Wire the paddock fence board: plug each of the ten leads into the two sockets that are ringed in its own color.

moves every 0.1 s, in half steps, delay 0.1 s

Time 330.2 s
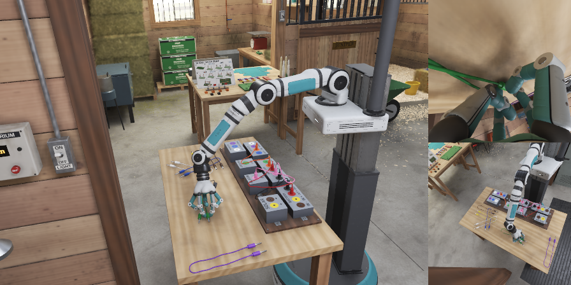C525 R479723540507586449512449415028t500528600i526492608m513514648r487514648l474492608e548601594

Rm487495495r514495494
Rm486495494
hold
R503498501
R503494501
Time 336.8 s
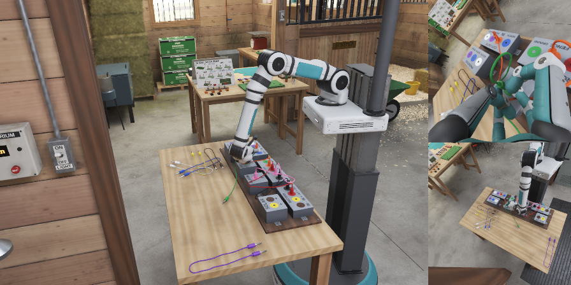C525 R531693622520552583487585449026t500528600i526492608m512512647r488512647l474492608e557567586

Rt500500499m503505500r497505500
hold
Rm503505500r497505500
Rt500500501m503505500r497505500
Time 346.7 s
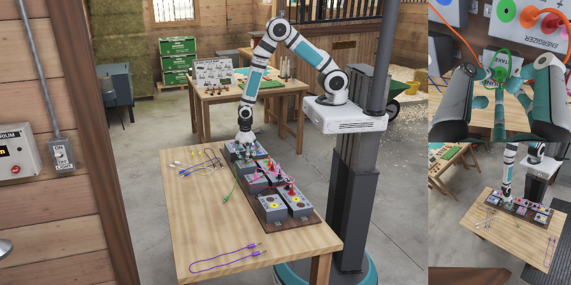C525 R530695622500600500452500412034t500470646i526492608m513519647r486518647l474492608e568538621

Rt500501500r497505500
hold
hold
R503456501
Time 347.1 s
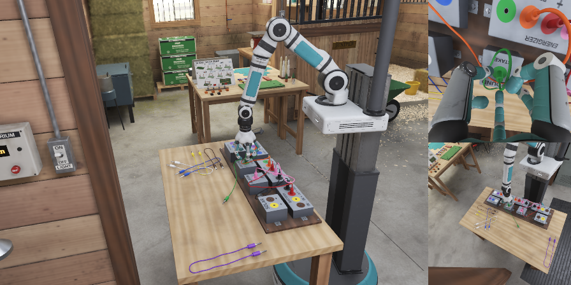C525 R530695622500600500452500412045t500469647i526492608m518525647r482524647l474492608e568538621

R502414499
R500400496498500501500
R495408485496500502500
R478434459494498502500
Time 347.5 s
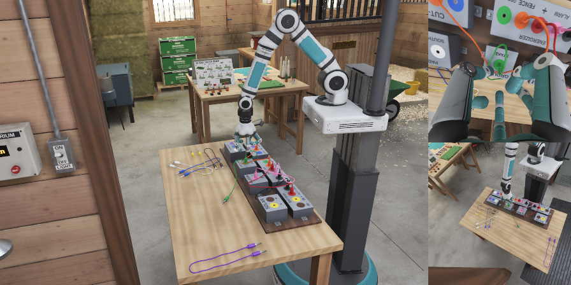C525 R530681621500600500452500412045t500469647i526492608m518525647r482524647l474492608e579528620

R464464433
R458492418496498502500
R456508414494500502500
R457520416494500502500
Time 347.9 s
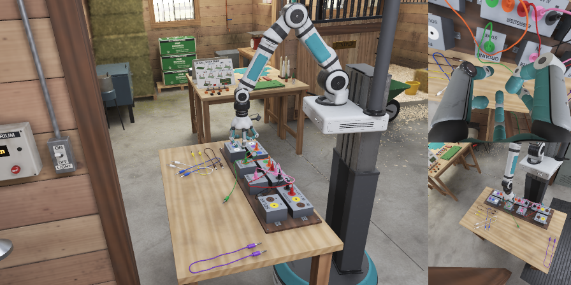C525 R524672608498600497454496412045t500469647i526492608m518525647r482524647l474492608e583525614

R461530419494498502500
R464540422494498502500
R464546426494500502500
R467556434493500505500
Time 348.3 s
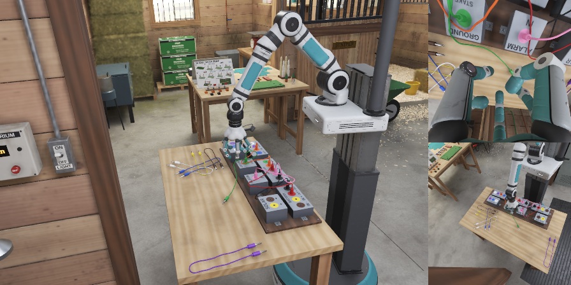C525 R514678590497600494454493411045t500469647i526492608m518525647r482524647l474492608e574533606

R470564441493500505500
R475574452494498502500
R481580462494498502500
R490576476495500504500
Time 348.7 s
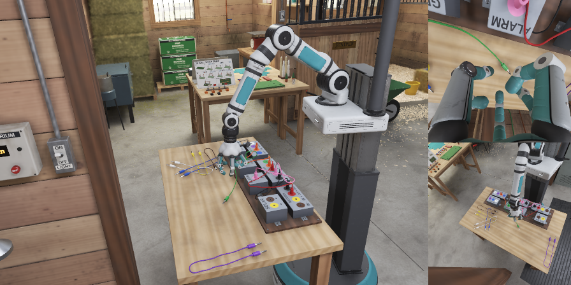C525 R506695575495599490455489411045t500469647i526492608m518525647r482524647l474492608e562549597

R496560491
R500532500
R501508502498500501500
hold
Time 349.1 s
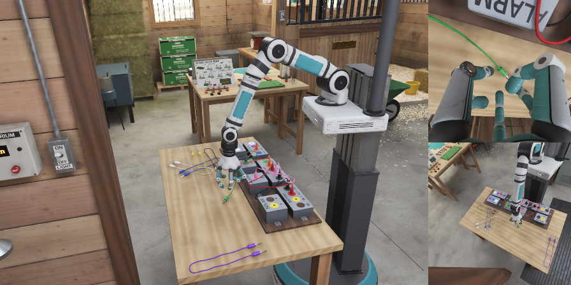C525 R505706572494599488455487412045t500469647i526492608m518525647r482524647l474492608e559556595

hold
Rt500511500m502503500r498504500
Rt500515501
Rt500524492r498503500
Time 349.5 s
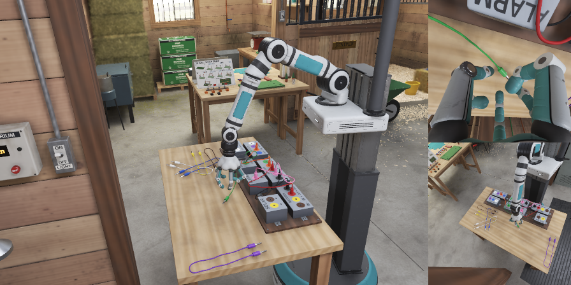C525 R505706572494599488455487412044t500474647i526492608m519526647r481526647l474492608e559556595

Rt500531479
Rt500531475
Rt500524478
Rt500518481
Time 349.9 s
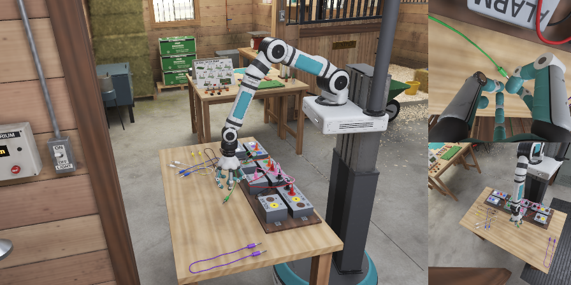C525 R505706572494599488455487412036t500510626i526492608m520528647r480528647l474492608e559556595

Rt500515479
Rt500510482
hold
hold
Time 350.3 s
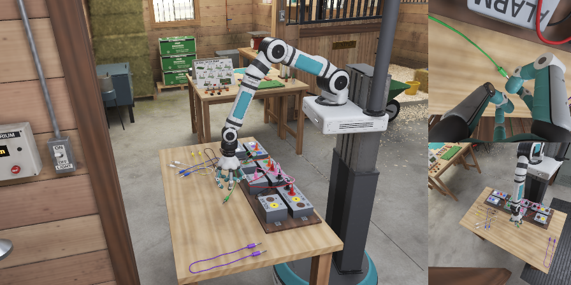C525 R505706572494599488455487412047t500526605i526492608m520528647r480528647l474492608e559556595

R503530501498498501500
R503562501
R501564502
R501546502
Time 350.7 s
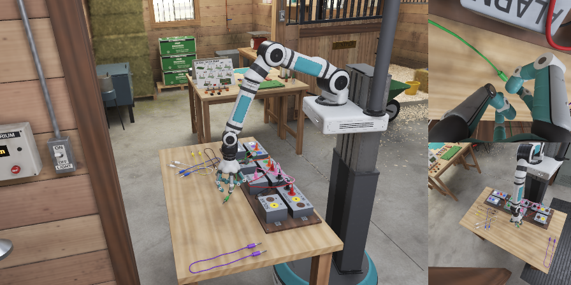C525 R505713572494599487456486411048t500528600i526492608m520528647r480528647l474492608e556561595

R503530503
R503520503
R501508502
hold
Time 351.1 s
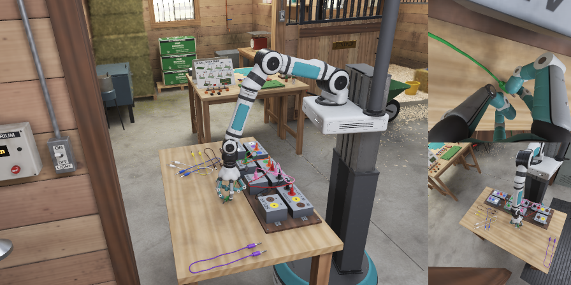C525 R505721572494599487456486411048t500528600i526492608m520528647r480528647l474492608e554568594

hold
Rm498497501r502497501
hold
Rm498497501r502497501
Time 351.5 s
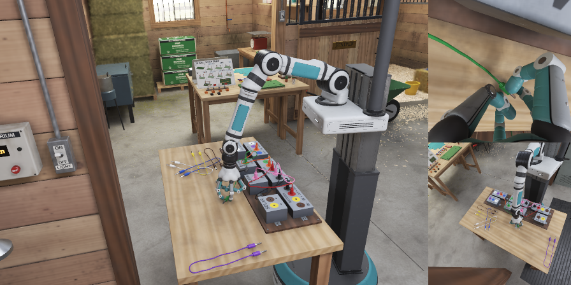C525 R505721572494599487456486411046t500528600i526492608m519526648r481526648l474492608e553568594

Rm498497501r502497501
Rm498497501r502497501
Rm498497501r502497501
Rm498497500r502497500
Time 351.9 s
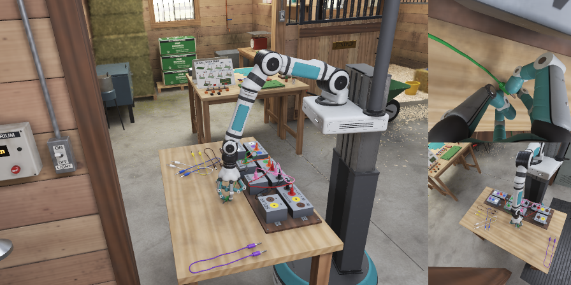C525 R505721572494599487456486411042t500528600i526492608m517524649r483524649l474492608e553568594

Rt500500499m497496500r503496500
Rt500500498m497496500r503496500
Rm497496499r503495499
Rm496495499r504495499
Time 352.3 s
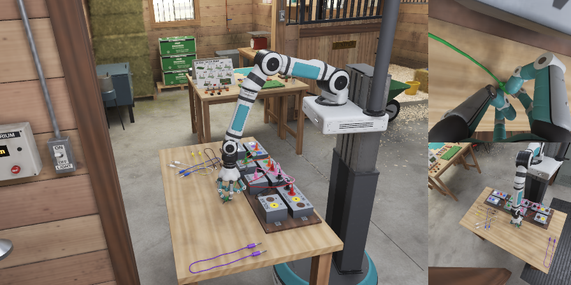C525 R505721572494599487456486411036t500528599i526492608m515520649r485520649l474492608e553568594

Rt500500501m495495498r504494498
Rr504497499
Rt500500502m496498499
Rm497500499r504501499
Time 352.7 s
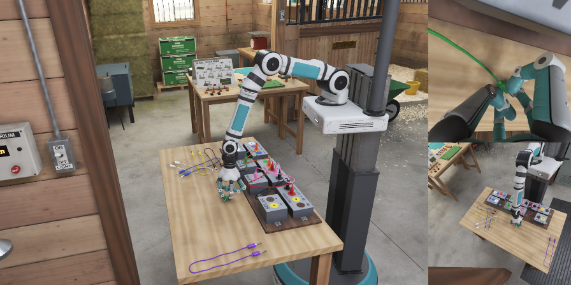C525 R505721572494599487456486411031t500528599i526492608m513516648r486516648l474492608e553568594

hold
R501494502t500500498
R501488502
R502484504
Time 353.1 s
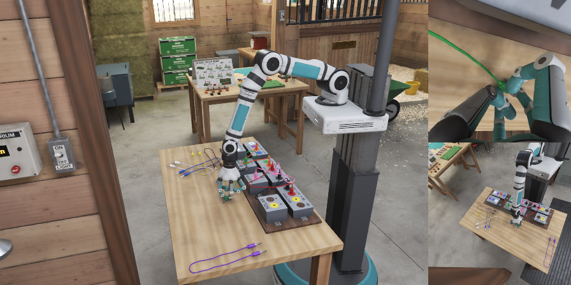C525 R505720572494599487456486411032t500528599i526492608m514517648r486517648l474492608e554567594

R501480506500502500500
R492476521500510500500
R484474538500518500500
R480482550500524500500
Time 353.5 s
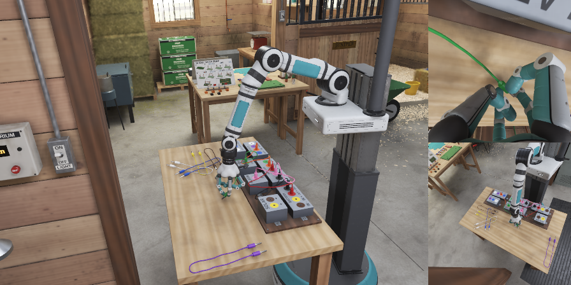C525 R503716575493599488451486414032t500528598i526492608m514517648r486517648l474492608e554565595

R480494554500528500500
R485512541500522500500
R492524523500512500500
R498522510
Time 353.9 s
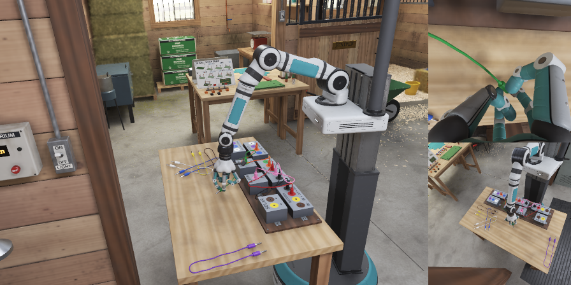C525 R499717584491599489437486423032t500528598i526492608m514517648r486517648l474492608e553565601

R500516504501502502500
hold
R503502501
hold
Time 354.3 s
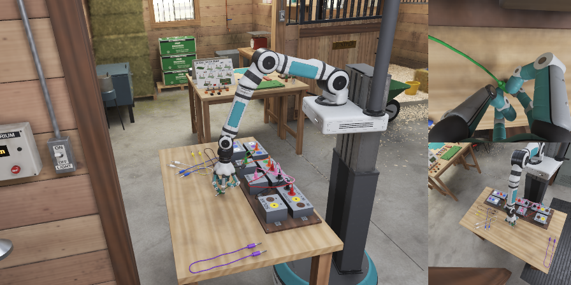C525 R499720585491599489436486424032t500528598i526492608m514517648r486517648l474492608e552568601

hold
Rt500500502m502503500r498503500
hold
Rm502503500r498503500
Rt500500499m502503500r498503500
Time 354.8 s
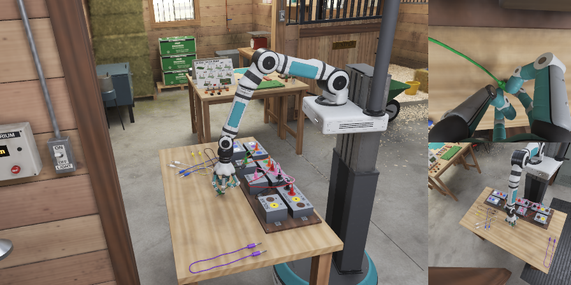C525 R499721585491599489436486424035t500528600i526492608m515519648r485519648l474492608e552568601

Rt500500498m502504500r498504500
hold
Rm502504499r498504499
Rt500500501m502504499r498504499
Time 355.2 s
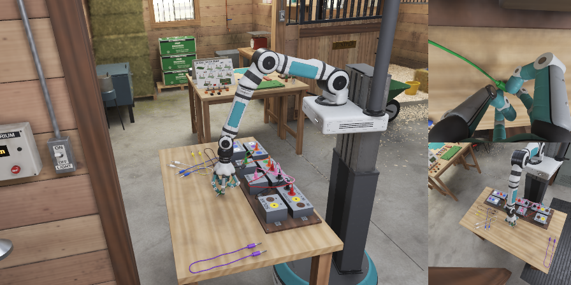C525 R499720585491599489436486424040t500528598i526492608m517522648r483523648l474492608e552568601

Rm502504499
Rt500500502m502504499r498503499
Rr498503499
hold
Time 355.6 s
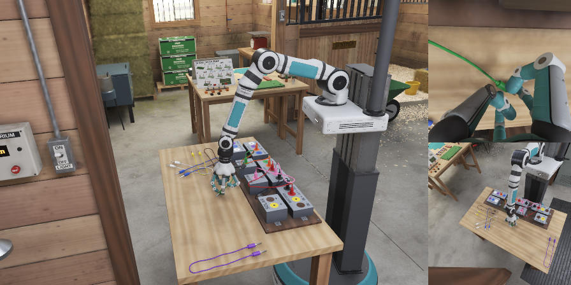C525 R499720585491599489436486424046t500528600i526492608m519526647r481526647l474492608e552568601

R503492503m501501500
R503468503t500500499
R501444502t500500498
R501430502
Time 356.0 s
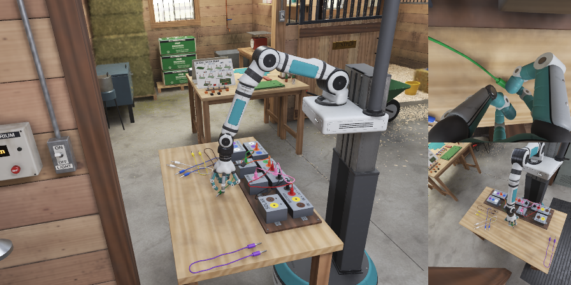C525 R499714585490599489436486424049t500528599i526492608m520528647r480528646l474492608e554563602

R503434501
R501458502
Rt500500501
Rt500500502
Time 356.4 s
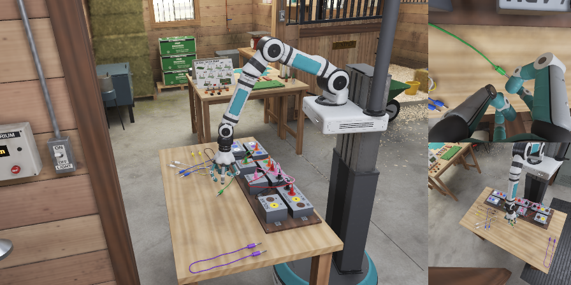C525 R499705585490599489436486424049t500528599i526492608m520528647r480528646l474492608e557556602

hold
R503490501
R503456501
R502424504498498501500
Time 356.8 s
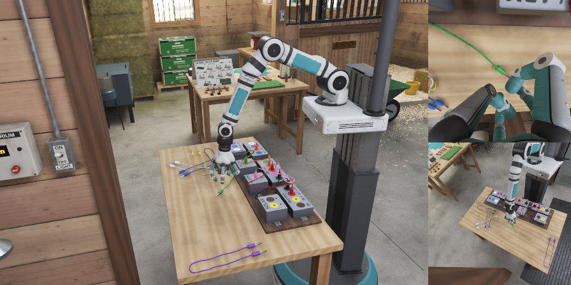C525 R499704585491599489436486424049t500528600i526492608m520528647r480528646l474492608e557556602

R501430506494492502500
R500462511492484506500
R497514512490480507500
R497556512488482507500
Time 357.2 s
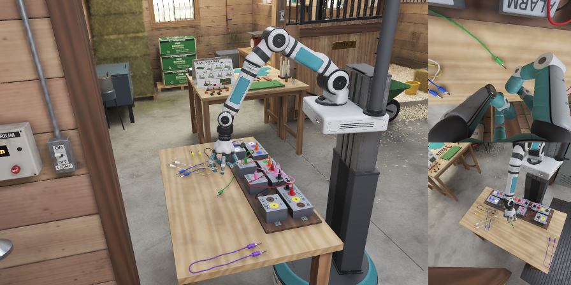C525 R499693586488598484443480420049t500528600i526492608m520528647r480528646l474492608e562546605

R498572512490484507500
R500562509492486506500
R502534504495492504500
hold
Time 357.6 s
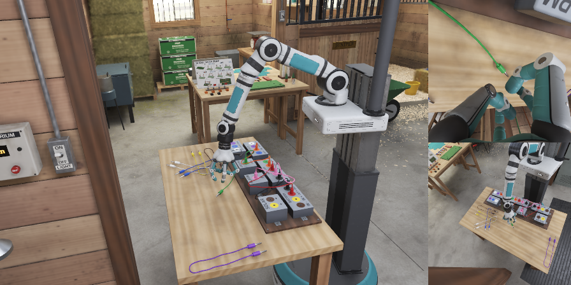C525 R498707587487596476453473416049t500528600i526492608m520528647r480528646l474492608e556556608

R503498501
hold
R502504499
R496530491
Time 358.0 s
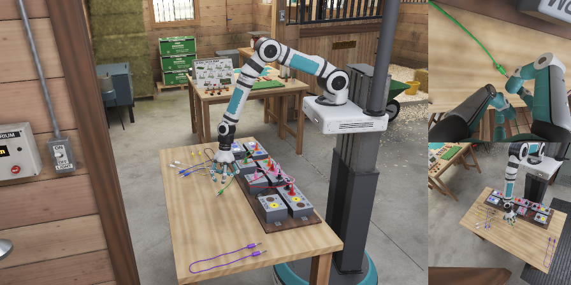C525 R498708587487596476454472416049t500528600i526492608m520528647r480528646l474492608e555558608

R492556482
R494560485
R498548496
R503530501
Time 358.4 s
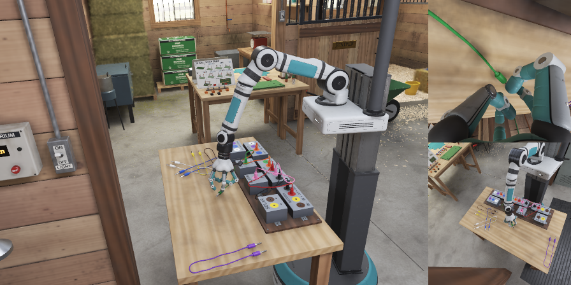C525 R496719584487596476454473416049t500528600i526492608m520528647r480528646l474492608e551566606

R503518503
R506508508
R508502514
R509498516
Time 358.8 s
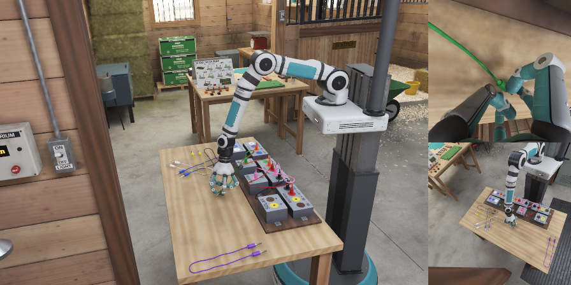C525 R497722585487596476454473416049t500528600i526492608m520528647r480528646l474492608e550570607

R509498516
R507498510
hold
hold
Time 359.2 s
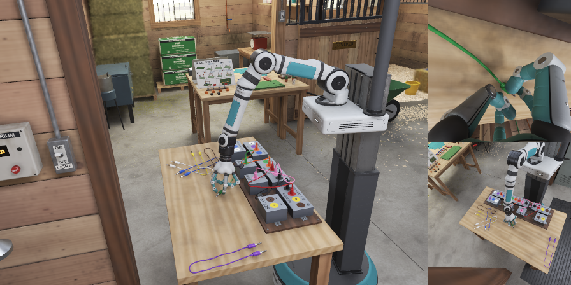C525 R498722587487596476454473416049t500528600i526492608m520528647r480528646l474492608e550570608

Rm497497501r502497501
hold
Rr502497501
Rm498497501r502497501
Rm498496501r502497501
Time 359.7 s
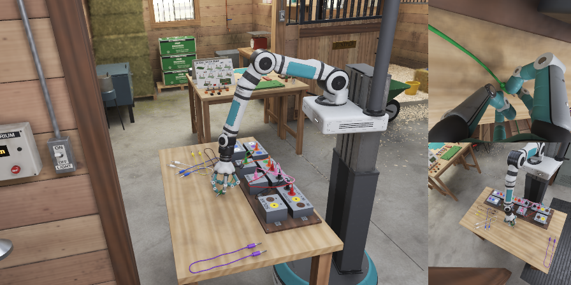C525 R498722587487596476454473416044t500528600i526492608m518525648r481526647l474492608e550570608

Rr502497501
Rm498496500r502497501
Rm498496500r502497500
Rm498496500r503496500
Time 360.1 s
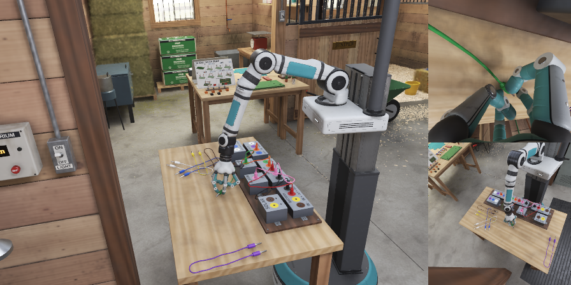C525 R498722587487596476454472416040t500528600i526492608m516522649r484523649l474492608e550570608

Rm498496500
Rt500500499r503496500
Rt500500498m497496500r503495499
Rr504495499
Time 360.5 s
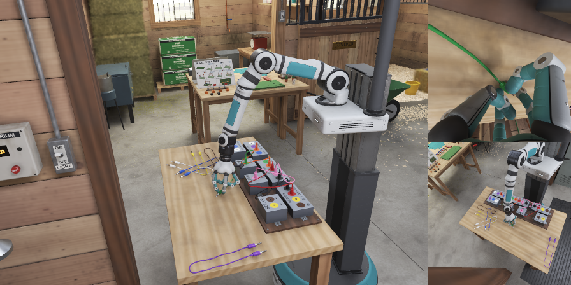C525 R498722587487596476454472416037t500528600i526492608m516521650r486519649l474492608e550570608

hold
Rr503497499
Rt500500501
R503500503t500500502
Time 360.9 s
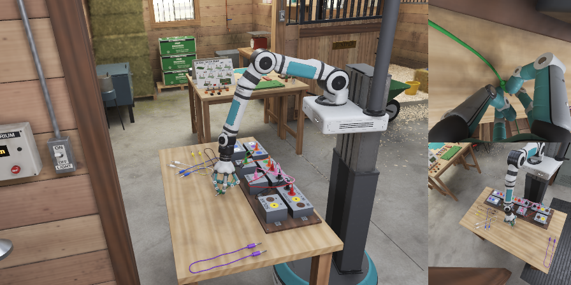C525 R498722587487596475454472416033t500528599i526492608m516521650r488516648l474492608e550570608

R503494503r502498499
R502486504
R499478503m498498499r503499500
R480474500500510500500t500500499
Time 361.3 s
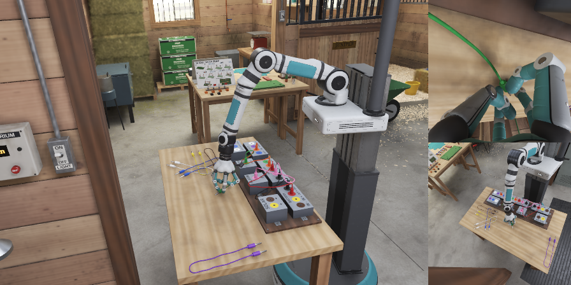C525 R498719587486596476454472416031t500528600i526492608m516519650r488514648l474492608e551567608

R456476499500524500500t500500498m498498499
R437482501500532500500
R428492505500536500500
R438504507500532500500m497498499
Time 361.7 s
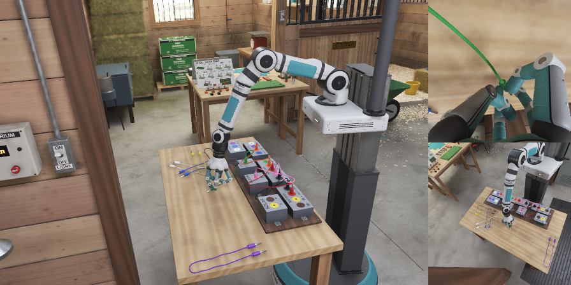C525 R485716587482596480436473428031t500528598i526492608m516518650r489514649l474492608e550569607

R456516508498522501500
R475522507498512501500
R491522504501506502500
R501512502501502502500
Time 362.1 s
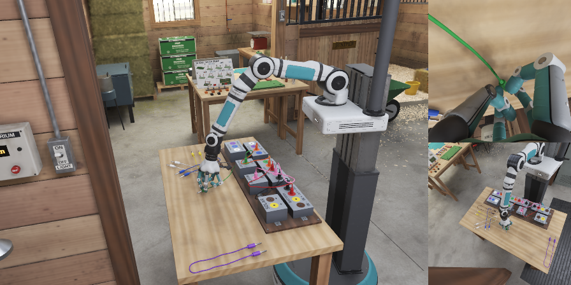C525 R478720588480596481429473435030t500528598i526492608m516517650r488514649l474492608e548575608

R503504501
hold
hold
Rm502503500r498503500
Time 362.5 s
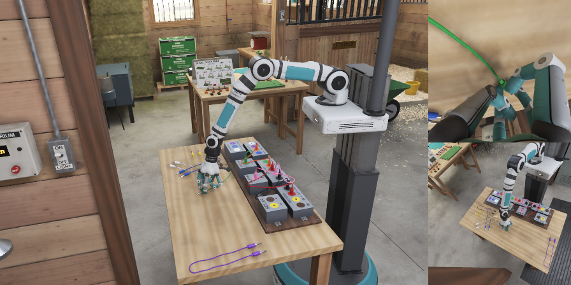C525 R478721588479596481429472436031t500528598i526492608m516517650r488514649l474492608e548577607

Rt500500501
Rm502503500r498503500
Rt500500502m502503500r498503500
Rt500500501m502504500r498504500
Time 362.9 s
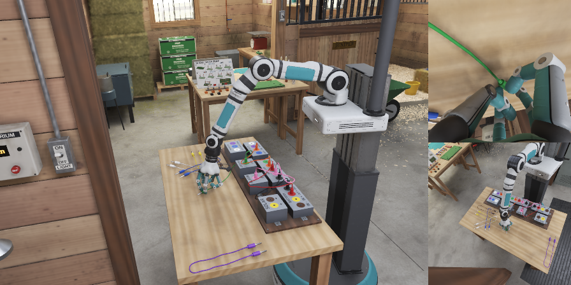C525 R478721588479596481429472436035t500528599i526492608m518520650r487516649l474492608e548577607

Rm501504500r498504500
Rm501505499r498504500
Rt500500499m501504499r498504500
Rt500499498m502504499r498504500
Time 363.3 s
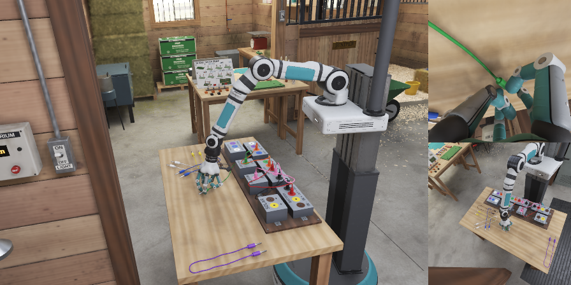C525 R478721588479596481429472435041t500528600i526492608m519525649r484521649l474492608e548577607

Rm502504499r498504499
Rr498504499
Rt500500501m501502499r498503499
R503492501m500500499r497503499
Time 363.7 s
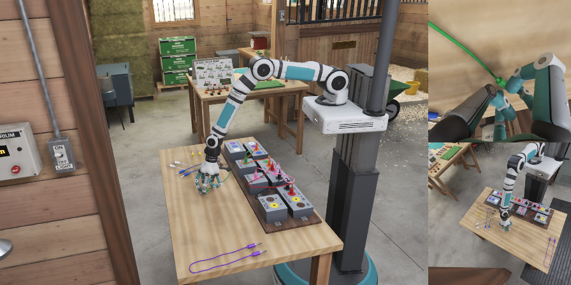C525 R478721588479596481429472435046t500527598i526492608m521528648r482525648l474492608e548577607

R503468501t500501502r498503499
R503442501
R502430504m500500499
R503436503
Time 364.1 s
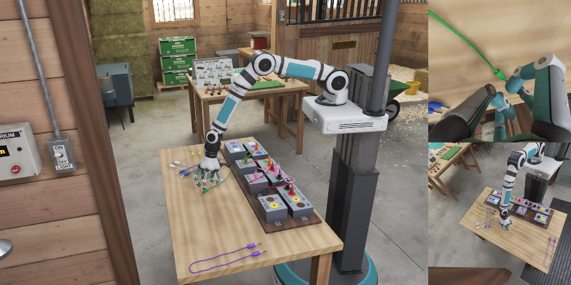C525 R478711588479596481429472435049t500528600i526492608m521528647r480528647l474492608e550568608

R503460501
hold
R501498502
hold
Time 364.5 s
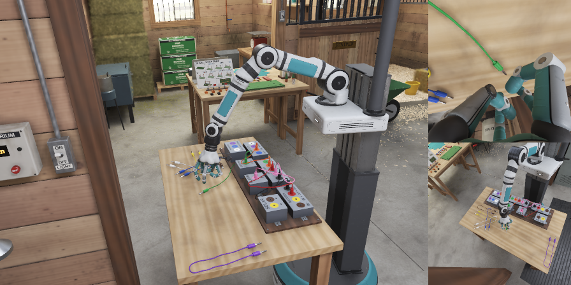C525 R478706588479596482429472435049t500528600i526492608m521528646r480528647l474492608e552564608

hold
hold
R503460503499500503500
R503428503501500506500
R507448506512500512500
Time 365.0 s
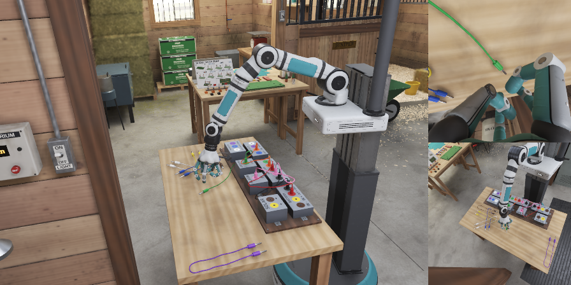C525 R478704588479596481429472436049t500528600i526492608m521528646r480528647l474492608e553562608

R513492505522500515500
R510512502518498516500
R506514504512498519500
R507512506505498515500
